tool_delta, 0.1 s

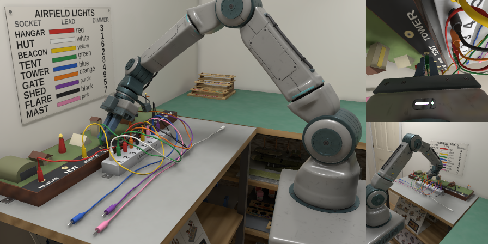R -229 360 950, -44 78 -44, 71 0 -71, 11. Base. Camera 426, 0 31 95, 100 0 0

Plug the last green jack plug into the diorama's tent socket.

R505500506500501500489 B500500500
